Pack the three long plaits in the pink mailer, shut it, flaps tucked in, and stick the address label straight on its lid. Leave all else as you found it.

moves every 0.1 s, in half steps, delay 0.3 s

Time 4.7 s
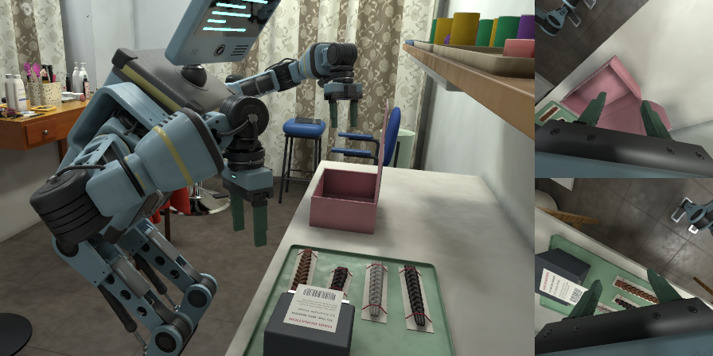C519 R496596438508600494451509587078e424574418 L561575595508597477591503542054e518544667

R606518505495466496500e575486520 L513502552493534492495
R607520502495466496500e576496526 L511506549494532494500
R607520502495466496495e578504532 L509502536495524496500
R608520504495466496500e579504538 L505500518
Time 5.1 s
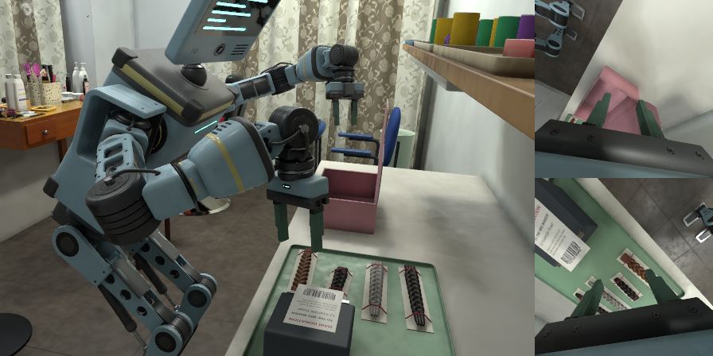C519 R519600440511599493431513571073e444575421 L564576607505595470599500516040e513549676

R608520504497468495500e576500542
R607520502497468495500
R605522503495466496495
R605520503495466496500
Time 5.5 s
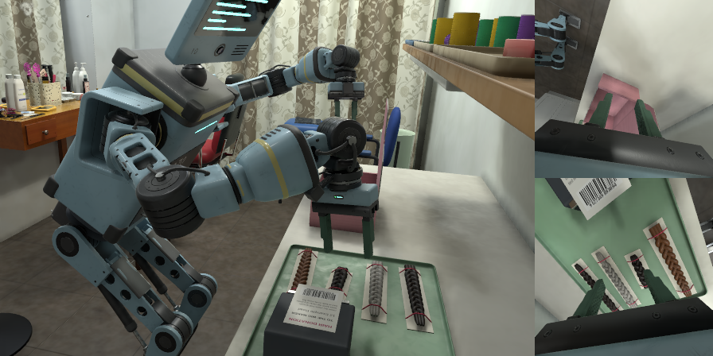C519 R543604441515599494416516551068e461575428 L566576613503594467600497502040e511551679

R593520503495470496500
R574516502498478497500
R548510500498486497500
R522504499
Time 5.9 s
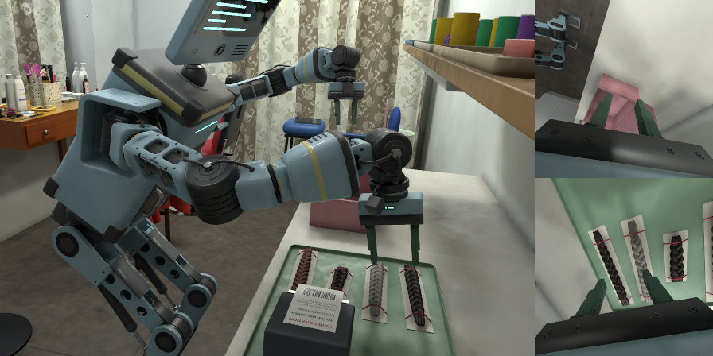C519 R565608441518598495406519528063e478573440 L566576613503594467600497503040e511551679

R505502497501498497500
hold
hold
hold
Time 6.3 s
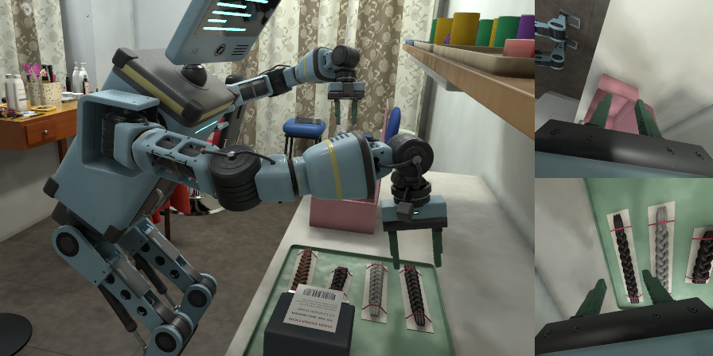C519 R574610442520598495404520519063e487571450 L566576613503594467600497503040e511551679

R503518498500502500472
R505538497499502498500
R505548497499502498500
R503546498501502497500
